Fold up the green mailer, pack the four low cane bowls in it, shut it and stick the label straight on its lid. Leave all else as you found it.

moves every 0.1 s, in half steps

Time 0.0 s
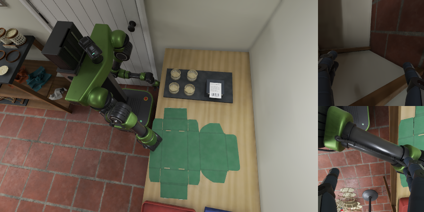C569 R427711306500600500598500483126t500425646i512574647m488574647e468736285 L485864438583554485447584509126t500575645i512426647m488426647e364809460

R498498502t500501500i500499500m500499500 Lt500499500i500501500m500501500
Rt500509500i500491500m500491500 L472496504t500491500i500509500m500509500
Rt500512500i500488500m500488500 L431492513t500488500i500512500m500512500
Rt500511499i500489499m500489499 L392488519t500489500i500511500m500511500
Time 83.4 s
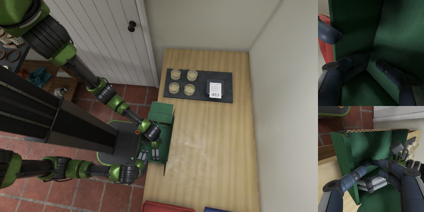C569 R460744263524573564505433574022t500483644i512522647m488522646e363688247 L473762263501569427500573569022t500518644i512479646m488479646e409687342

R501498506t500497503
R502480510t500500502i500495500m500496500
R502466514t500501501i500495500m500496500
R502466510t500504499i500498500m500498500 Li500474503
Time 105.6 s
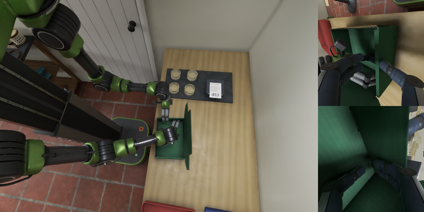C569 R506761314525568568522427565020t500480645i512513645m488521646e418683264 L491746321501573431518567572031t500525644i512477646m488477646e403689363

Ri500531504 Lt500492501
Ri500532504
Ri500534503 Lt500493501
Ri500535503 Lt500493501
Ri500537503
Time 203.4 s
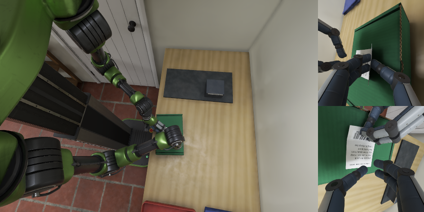C569 R503732295496585552480449583012t500485645i512514647m488515647e421689252 L484742298561560449430572502000t500506645i512494647m488493646e403681386

hold
L498500500
R497510509
R499528520
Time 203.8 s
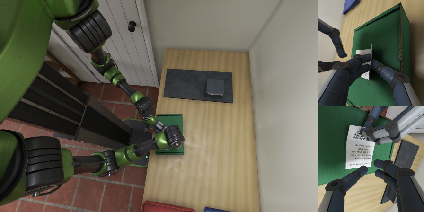C569 R503732295496585552480449583012t500485645i512514647m488515647e421689252 L484742298561560449430572501000t500506645i512494647m488493646e403681386

R498544527
R499550518
R497546509
R498538502
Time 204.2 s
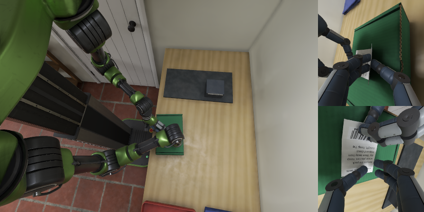C569 R503741299496585552480448583012t500485645i512514647m488515647e422689253 L484742298561560449430572501000t500506645i512494647m488493646e403681386

R498530500
R498526498
R498520498
hold
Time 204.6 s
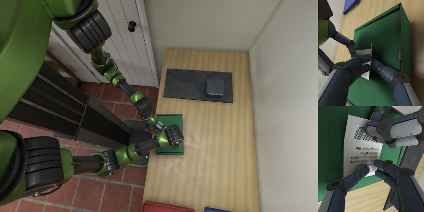C569 R503744298496585552480449583008t500489643i512514647m488515647e422689253 L484742298561560449430572501000t500506645i512494647m488493646e403681386

R496512503t500495503
Rt500492504
R496508503t500491504
Rt500488505
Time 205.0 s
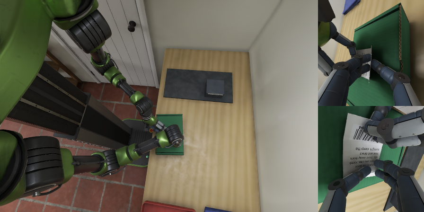C569 R503745299496585552480449583005t500492643i512514647m488515647e422689253 L484742298561560449430572501000t500506645i512493647m488493646e403681386

Rt500486505 Lt500492497i500509496m500507497
R498508498t500485505 L502498500t500497499i500503499m500502499
R498512500t500484505 L502496500t500501500i500499500m500499500
Rt500482505 L506494499t500502500i500498500m500498500
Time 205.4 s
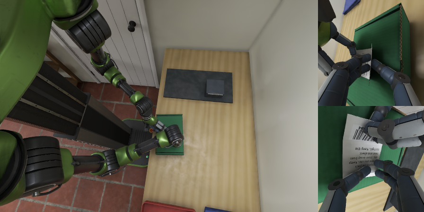C569 R503745299496585552480448583006t500491643i512514647m488515647e422689253 L484742298561560449430572501000t500507645i512492647m488492646e403681386

Rt500481506 L506494499t500503500i500497500m500496500
Rt500479506 L508494499t500504500i500496500m500495500
Rt500478506 L506494499t500511500i500491500m500491501
Rt500476506 L500496500t500512500m500494501
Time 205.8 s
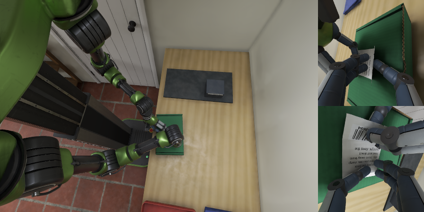C569 R503744299496585552480448583006t500491643i512514647m488515647e422689253 L485741298561560449430572501011t500514645i512486647m488485646e403681385

R498512498t500475507 L490498500t500511500
Rt500474507 L484502499t500508500
Rt500473507 L478502499m500499500
Rt500472506 L469500499t500503500
